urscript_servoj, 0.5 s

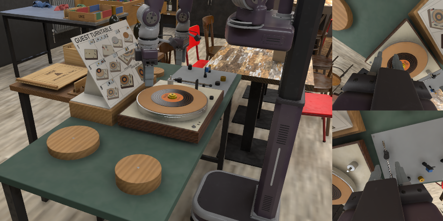R joints -20 43 35 93 0 9 20, 389 -70 133, 0 0 -100, -1 -100 0, 42. L joints 40 31 31 98 2 19 -8, 339 423 211, 1 0 -100, 56 -83 1, 32. Torso joints 886. Base. Camera -89 1332 608, 33 -83 -46, -93 -38 2
servoj([-0.3437, 0.7457, 0.6102, 1.6244, 0.0078, 0.1590, 0.3464]) # right
rq_move(141) # right
servoj([0.7036, 0.5450, 0.5438, 1.7178, 0.0325, 0.3281, -0.1381]) # left
rq_move(169) # left
set_torso([0.886])
set_base([0.000, 0.000, 0.0000])

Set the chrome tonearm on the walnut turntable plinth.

servoj([-0.3520, 0.9682, 0.6215, 1.4532, 0.0011, 0.0974, 0.3525]) # right
set_base([0.000, 0.000, 0.0001])
